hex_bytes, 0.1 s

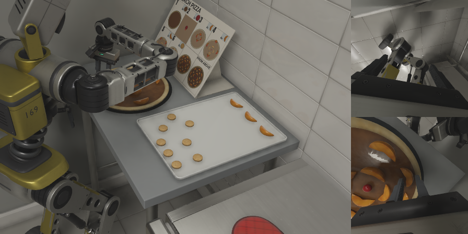R -257 817 1308, -12 99 4, -95 -13 28, 30. L -450 1040 1236, 17 97 -17, 98 -16 8, 110. Base. Camera 1722, 3 62 79, 100 -4 0

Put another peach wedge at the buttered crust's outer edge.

80B6F377680E7FE800BA1800800800800800800000800800800
